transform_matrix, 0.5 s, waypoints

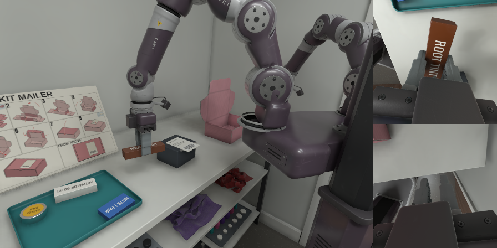R 514 -256 123, 11 7 -99, 54 -84 0, 20. L 198 504 126, -1 1 -100, 96 28 -1, 31. Base. Camera -399 552 423, 90 -28 -34, -29 -96 4
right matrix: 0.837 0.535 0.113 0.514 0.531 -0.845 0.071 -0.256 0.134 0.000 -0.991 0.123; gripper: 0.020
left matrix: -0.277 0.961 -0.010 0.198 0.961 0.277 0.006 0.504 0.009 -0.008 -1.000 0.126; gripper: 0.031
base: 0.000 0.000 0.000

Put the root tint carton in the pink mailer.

right matrix: 0.837 0.535 0.114 0.513 0.531 -0.845 0.072 -0.257 0.135 0.000 -0.991 0.123
left matrix: 0.189 0.982 -0.001 0.295 0.982 -0.189 -0.006 0.335 -0.006 0.000 -1.000 0.153; gripper: 0.021
